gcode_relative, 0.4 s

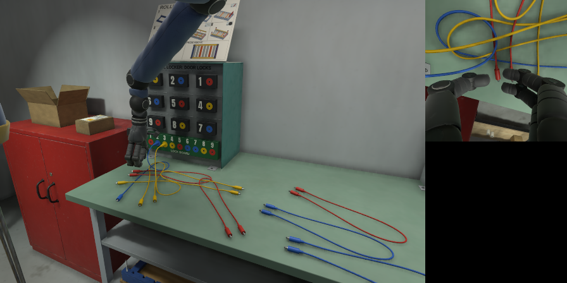R 716 90 42, -4 9 -99, -95 -32 1, 22, tips 0 -23 158, 15 21 160, -15 21 160. Base. Camera -42 -608 464, 86 40 -31, 42 -91 1

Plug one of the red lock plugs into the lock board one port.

G91 G1 X2.4 Y0.1 Z-0.2 A0.0 B0.1 C0.3 S24.6
M100 (thumb) 0.0 -3.7 0.0
M100 (index) 0.0 4.1 0.0
M100 (middle) 0.0 4.1 0.0
